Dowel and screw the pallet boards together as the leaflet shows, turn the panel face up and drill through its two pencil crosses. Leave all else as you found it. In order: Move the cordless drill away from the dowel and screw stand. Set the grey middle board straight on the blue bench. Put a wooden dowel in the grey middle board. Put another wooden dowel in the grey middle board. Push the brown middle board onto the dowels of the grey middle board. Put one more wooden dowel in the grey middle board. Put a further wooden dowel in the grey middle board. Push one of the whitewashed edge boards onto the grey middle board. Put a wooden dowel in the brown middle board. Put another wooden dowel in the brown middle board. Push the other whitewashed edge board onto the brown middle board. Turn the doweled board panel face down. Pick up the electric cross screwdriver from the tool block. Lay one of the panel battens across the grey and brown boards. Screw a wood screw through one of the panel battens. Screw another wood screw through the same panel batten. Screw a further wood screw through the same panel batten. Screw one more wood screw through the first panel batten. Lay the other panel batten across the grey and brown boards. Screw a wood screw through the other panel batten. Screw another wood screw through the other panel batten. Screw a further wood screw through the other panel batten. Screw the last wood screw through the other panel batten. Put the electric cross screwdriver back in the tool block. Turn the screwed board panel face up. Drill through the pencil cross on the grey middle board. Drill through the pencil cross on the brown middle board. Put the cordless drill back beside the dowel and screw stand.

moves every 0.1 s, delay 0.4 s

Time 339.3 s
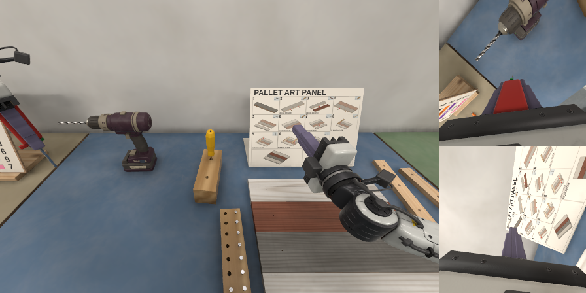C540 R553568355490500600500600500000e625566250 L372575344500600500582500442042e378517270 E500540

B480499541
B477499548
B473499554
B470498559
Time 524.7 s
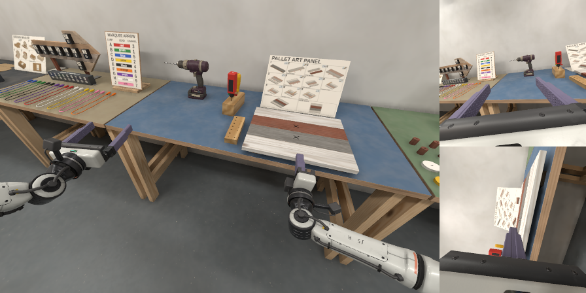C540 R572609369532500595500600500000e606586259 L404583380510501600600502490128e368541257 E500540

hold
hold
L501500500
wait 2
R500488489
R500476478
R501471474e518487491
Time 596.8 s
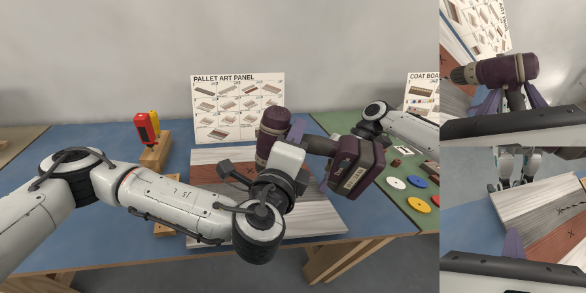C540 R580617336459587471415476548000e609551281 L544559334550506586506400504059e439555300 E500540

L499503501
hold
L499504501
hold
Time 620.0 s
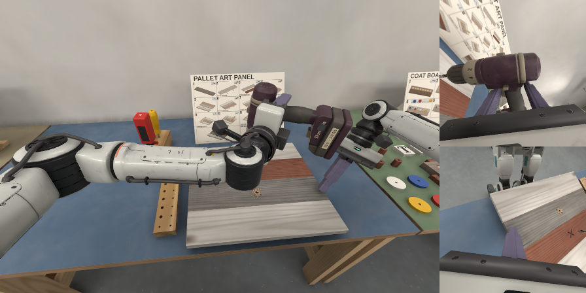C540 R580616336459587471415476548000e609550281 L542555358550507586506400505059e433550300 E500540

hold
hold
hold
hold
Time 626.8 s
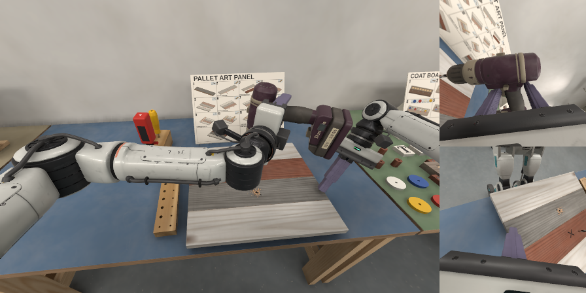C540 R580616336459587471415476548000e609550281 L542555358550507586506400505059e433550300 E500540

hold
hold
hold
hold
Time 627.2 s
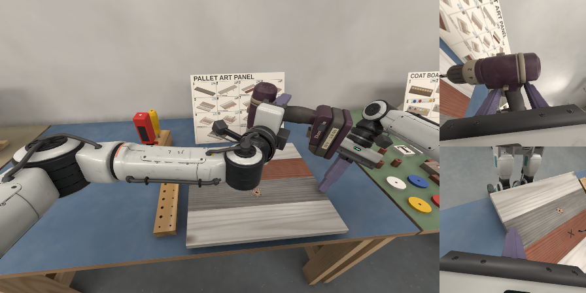C540 R580616336459587471415476548000e609550281 L542555358550507586506400505059e433550300 E500540

hold
hold
hold
hold
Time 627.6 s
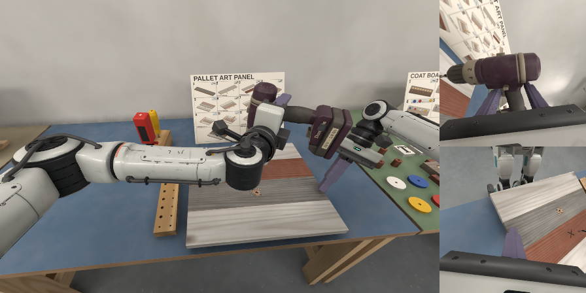C540 R580616336459587471415476548000e609550281 L542555358550507586506400505059e433550300 E500540

hold
hold
hold
hold
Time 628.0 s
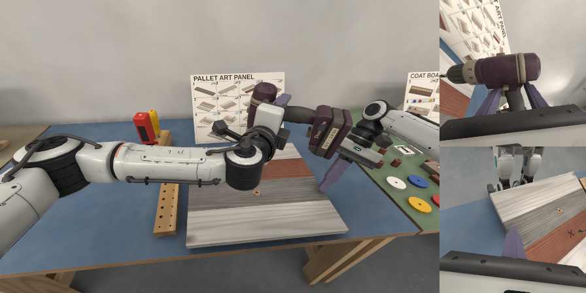C540 R580616336459587471415476548000e609550281 L542555358550507586506400505059e433550300 E500540

hold
hold
hold
hold
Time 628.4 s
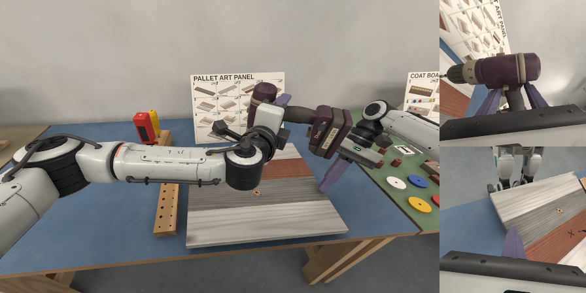C540 R580616336459587471415476548000e609550281 L542555358550507586506400505059e433550300 E500540

hold
hold
hold
hold
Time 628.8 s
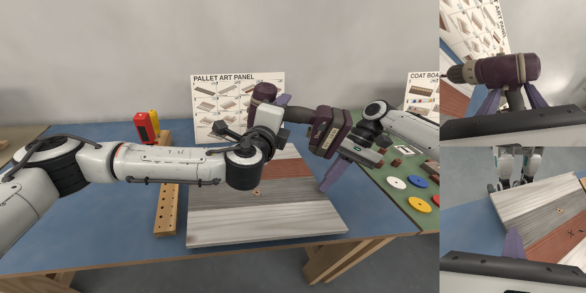C540 R580616336459587471415476548000e609550281 L542555358550507586506400505059e433550300 E500540

hold
hold
hold
hold
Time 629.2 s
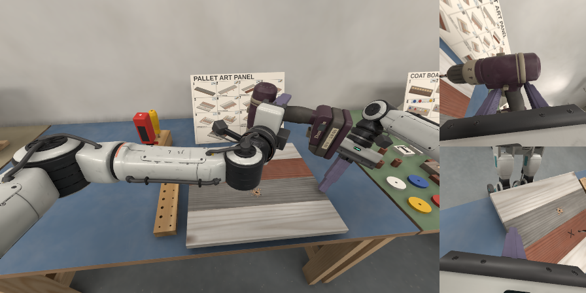C540 R580616336459587471415476548000e609550281 L542555358550507586506400505059e433550300 E500540

hold
hold
hold
L501495500501500497500
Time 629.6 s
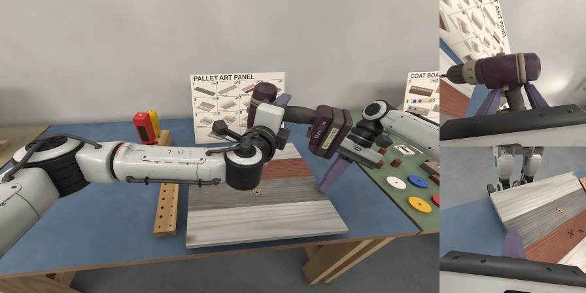C540 R580616336459587471415476548000e609550281 L542555358550507586506400505059e433550300 E500540

L502495501
L502495501500500497500
L502494501
L502494501499500497500
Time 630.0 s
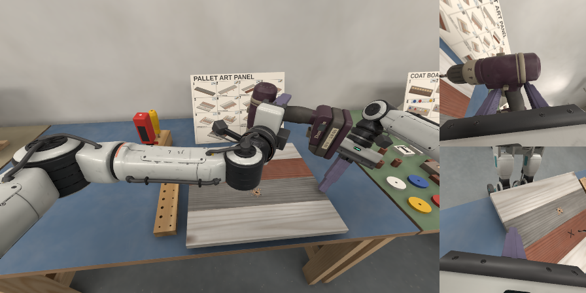C540 R580616336459587471415476548000e609550281 L542555358550507586506400505059e433550300 E500540

L502494501
hold
L501495500501500498500
hold
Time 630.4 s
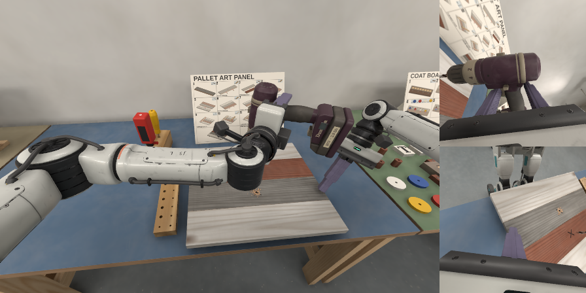C540 R580616336459587471415476548000e609550281 L543555359550506586503400505059e434551300 E500540

hold
hold
hold
hold
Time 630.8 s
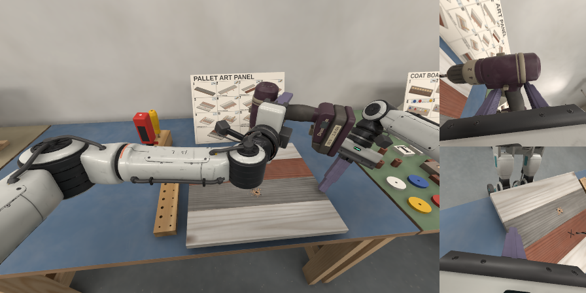C540 R580616336459587471415476548000e609550281 L543554359550505586502400505059e434551300 E500540

hold
hold
hold
hold
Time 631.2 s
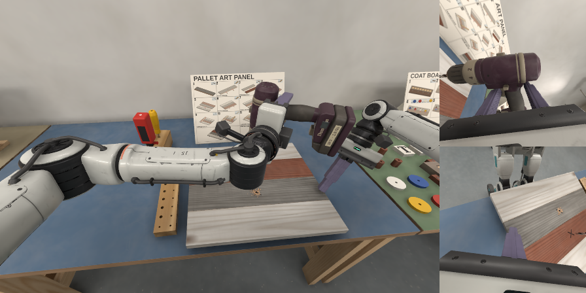C540 R580616336459587471415476548000e609550281 L543555359550505586502400505059e434551300 E500540

hold
hold
hold
hold
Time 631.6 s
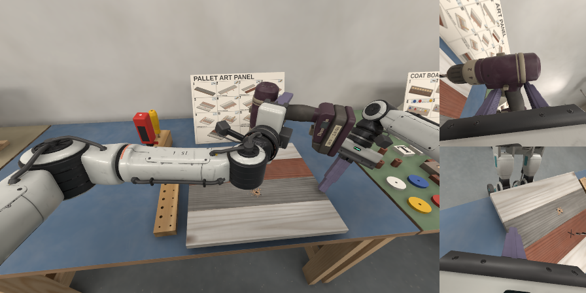C540 R580616336459587471415476548000e609550281 L543555359550505586502400505059e434551300 E500540

hold
hold
hold
hold
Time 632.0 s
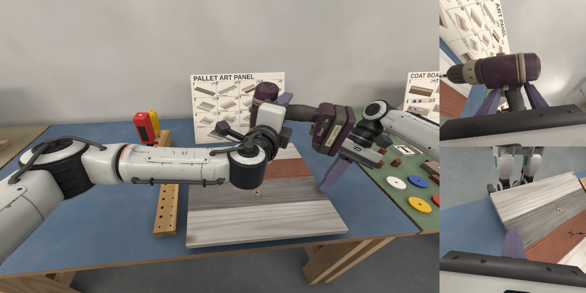C540 R580616336459587471415476548000e609550281 L543555359550505586502400505059e434551300 E500540

hold
hold
hold
hold
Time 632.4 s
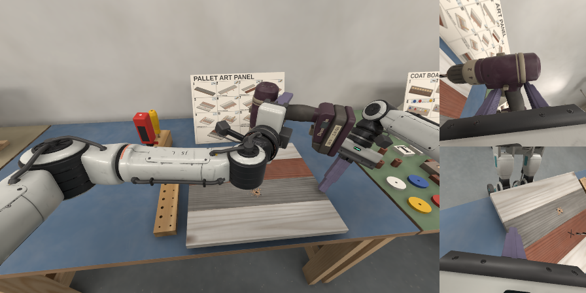C540 R580616336459587471415476548000e609550281 L543555359550505586502400505059e434551300 E500540

hold
hold
hold
hold
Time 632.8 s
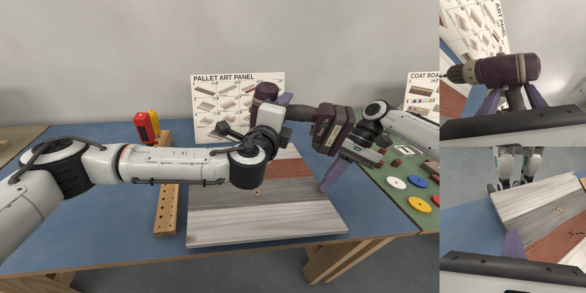C540 R580616336459587471415476548000e609550281 L543555359550505586502400505059e434551300 E500540

hold
hold
hold
hold
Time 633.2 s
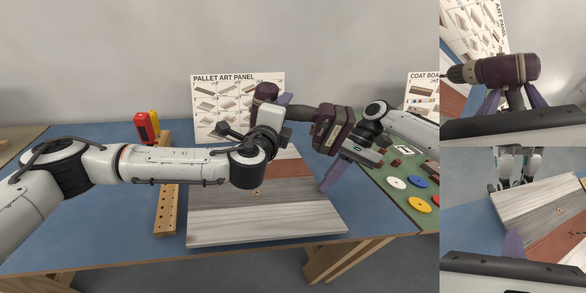C540 R580616336459587471415476548000e609550281 L543555359550505586502400505059e434551300 E500540

hold
hold
hold
hold
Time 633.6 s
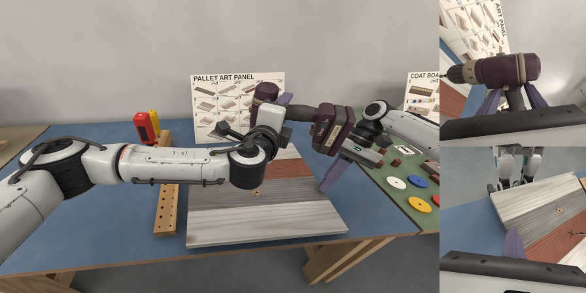C540 R580616336459587471415476548000e609550281 L543555359550505586502400505059e434551300 E500540

hold
hold
hold
hold
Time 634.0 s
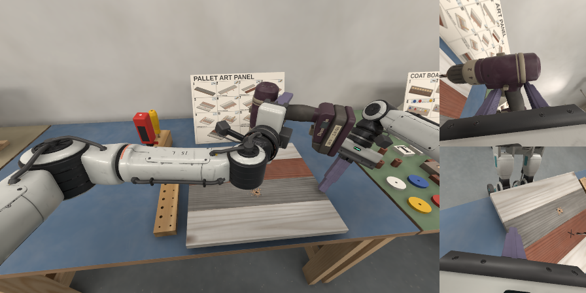C540 R580616336459587471415476548000e609550281 L543555359550505586502400505059e434551300 E500540

hold
hold
hold
hold
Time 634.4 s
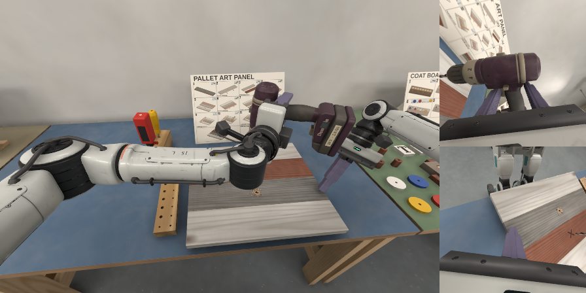C540 R580616336459587471415476548000e609550281 L543555359550505586502400505059e434551300 E500540

hold
hold
hold
hold
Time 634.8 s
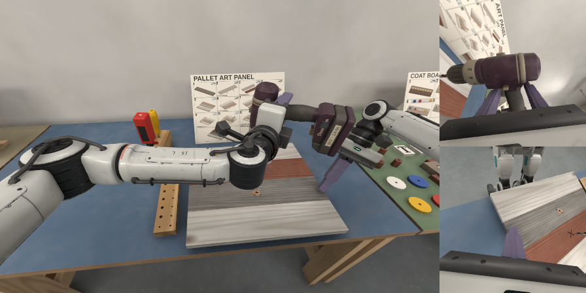C540 R580616336459587471415476548000e609550281 L543555359550505586502400505059e434551300 E500540

hold
hold
hold
hold
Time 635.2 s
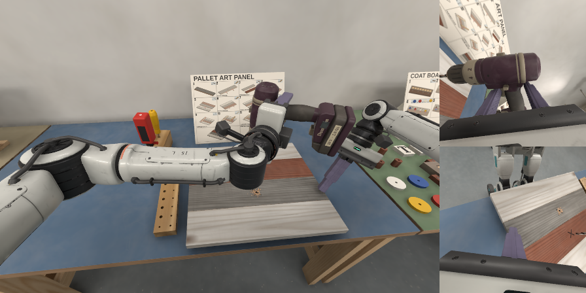C540 R580616336459587471415476548000e609550281 L543555359550505586502400505059e434551300 E500540

hold
hold
hold
hold
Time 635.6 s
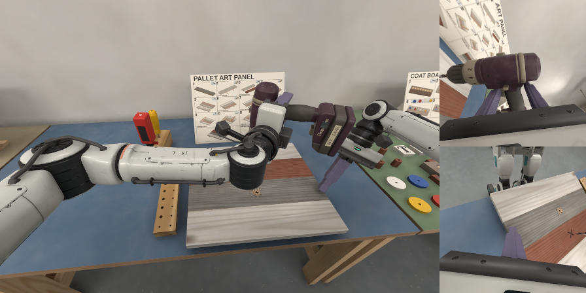C540 R580616336459587471415476548000e609550281 L543555359550505586502400505059e434551300 E500540

hold
hold
hold
hold
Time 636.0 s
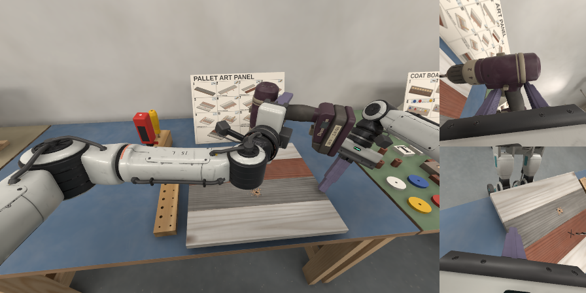C540 R580616336459587471415476548000e609550281 L543555359550505586502400505059e434551300 E500540

hold
hold
hold
L500498499
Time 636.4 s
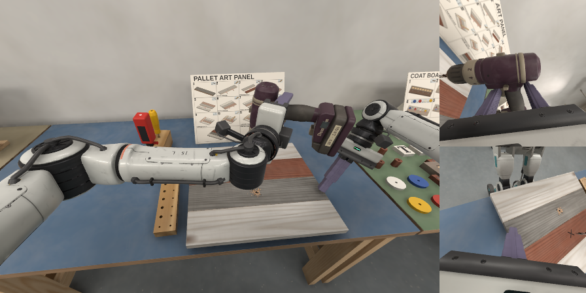C540 R580616336459587471415476548000e609550281 L543555359550505586502400505059e434551300 E500540

L500501499
L499503499
L499502499
L500501499
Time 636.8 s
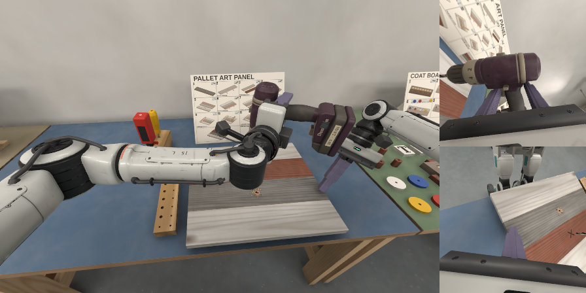C540 R580616336459587471415476548000e609550281 L543555359550505586502400505059e434551300 E500540

L501499500
L500497500
L500497500
L500497499
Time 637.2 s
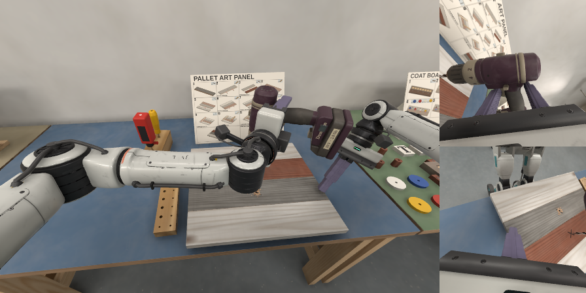C540 R580616336459587471415476548000e609550281 L543557359550505586502400505059e434553300 E500540

L500497499
L500498499
L500499500
L500500500
